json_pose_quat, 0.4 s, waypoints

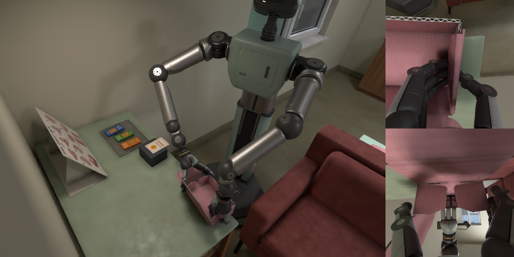R 545 -28 826, 33 75 -57, -92 40 -1, 126, tips 0 -86 139, 23 83 141, 0 82 141, -23 83 141. L 634 141 806, -2 0 -100, 46 89 0, 13, tips 0 20 143, 23 -11 145, 0 -11 145, -23 -10 145. Base. Camera 1218 288 1824, -66 -37 -65, -53 84 7
{"right": {"position": [0.545, -0.028, 0.826], "rotation": [0.392, -0.488, 0.738, 0.252], "gripper": 0.126, "thumb": [0.000, -0.086, 0.139], "index": [0.023, 0.083, 0.141], "middle": [0.000, 0.082, 0.141], "ring": [-0.023, 0.083, 0.141]}, "left": {"position": [0.634, 0.141, 0.806], "rotation": [0.010, -0.238, -0.971, 0.000], "gripper": 0.013, "thumb": [0.000, 0.020, 0.143], "index": [0.023, -0.011, 0.145], "middle": [0.000, -0.011, 0.145], "ring": [-0.023, -0.010, 0.145]}, "base": [0.000, 0.000, 0.000]}

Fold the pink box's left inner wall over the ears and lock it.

{"right": {"position": [0.545, -0.029, 0.827], "rotation": [0.392, -0.490, 0.737, 0.252], "gripper": 0.105, "thumb": [0.000, -0.053, 0.150], "index": [0.023, 0.067, 0.148], "middle": [0.000, 0.067, 0.148], "ring": [-0.023, 0.067, 0.147]}, "left": {"position": [0.635, 0.141, 0.806], "gripper": 0.010, "thumb": [0.000, 0.017, 0.142], "index": [0.023, -0.010, 0.145], "middle": [0.000, -0.010, 0.145], "ring": [-0.023, -0.009, 0.145]}}
